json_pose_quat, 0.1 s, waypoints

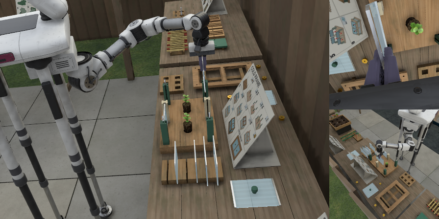R 781 -100 293, 1 0 -100, -96 26 -1, 3. Base. Camera 363 -1466 1058, 13 82 -56, 97 -23 -11
{"arm": {"position": [0.781, -0.100, 0.293], "rotation": [0.003, -0.607, 0.795, -0.004], "gripper": 0.003}, "base": [0.000, 0.000, 0.000]}

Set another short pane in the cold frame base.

{"arm": {"position": [0.794, -0.078, 0.278], "rotation": [-0.001, -0.607, 0.795, 0.002], "gripper": 0.000}}
